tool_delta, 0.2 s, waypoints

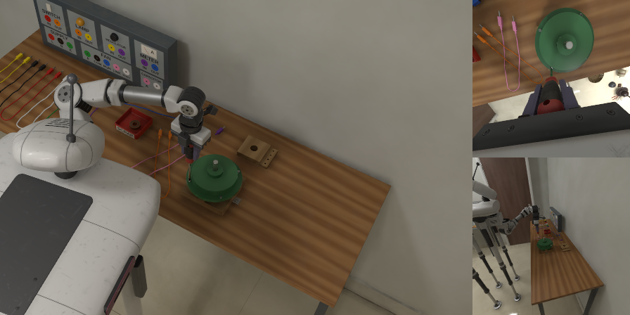R -31 1352 1087, 0 100 0, 85 0 -53, 32. Base. Camera 1569, 6 78 62, 100 -8 0

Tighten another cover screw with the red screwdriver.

R500500496499499499469 B500500500
